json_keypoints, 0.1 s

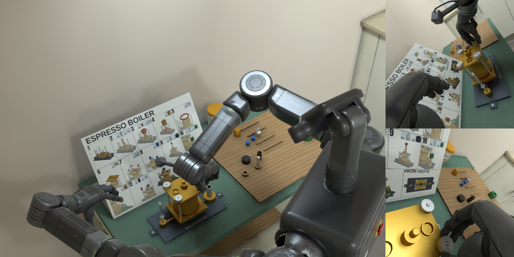R 442 -85 152, 0 -3 -100, 21 -98 3, 18, tips 9 31 123, 25 64 126, 6 63 125, -10 43 56, -22 42 51. L 596 195 208, -4 -28 -96, 10 95 -28, 96, tips 15 12 123, 21 -106 124, 4 -106 125, -13 -107 122, -28 -104 102. Base. Camera -147 727 1281, 45 -60 -66, -83 -56 -6
{"right": {"points": [441.7, -80.5, 271.7, 437.7, -66.3, 151.2, 445.7, -103.1, 152.4], "thumb": [9.1, 30.7, 123.5], "index": [24.6, 63.8, 126.0], "middle": [6.2, 62.9, 125.0], "ring": [-10.0, 43.2, 55.7], "little": [-21.8, 41.7, 50.9]}, "left": {"points": [600.7, 228.3, 323.5, 601.8, 250.0, 192.0, 590.5, 139.3, 224.8], "thumb": [15.0, 12.0, 123.1], "index": [21.1, -105.7, 124.2], "middle": [4.0, -106.2, 125.3], "ring": [-12.5, -106.9, 121.5], "little": [-28.1, -104.4, 102.2]}, "base": [0.0, 0.0, 0.000]}

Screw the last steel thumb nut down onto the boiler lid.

{"right": {"points": [441.2, -81.3, 271.6, 431.7, -66.9, 151.1, 453.8, -101.9, 152.3], "thumb": [11.1, 28.7, 123.5], "index": [24.6, 66.8, 126.0], "middle": [6.2, 64.1, 124.9], "ring": [-10.4, 42.7, 55.7], "little": [-21.4, 41.6, 51.1]}, "left": {"points": [600.9, 228.6, 323.2, 602.1, 250.2, 191.7, 590.8, 139.6, 224.5]}, "base": [0.0, 0.1, 0.000]}
